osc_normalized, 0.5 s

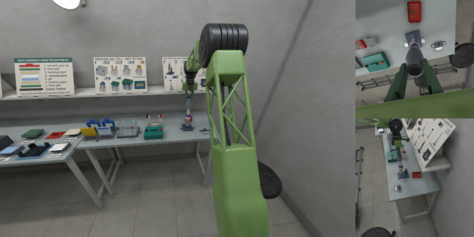R 908 0 1084, 0 0 -100, 0 -100 0, 34. Base. Camera 30 185 1447, 85 -9 -52, -11 -99 0

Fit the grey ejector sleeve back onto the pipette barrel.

[0.000, 0.002, -0.411, 0.000, 0.000, 0.000, 0.62, 0.000, 0.000, 0.000]
